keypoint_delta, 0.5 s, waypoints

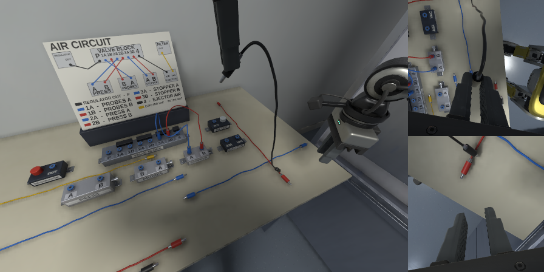R 326 323 253, 0 100 0, 36 0 93, 24. L 35 68 220, 22 98 2, 5 1 -100, 12. Base. Head 0 45. Camera 476, 0 71 71, 100 0 0

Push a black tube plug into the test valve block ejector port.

R499500500501500501501500501 L349601490495500510496500486 B500500500
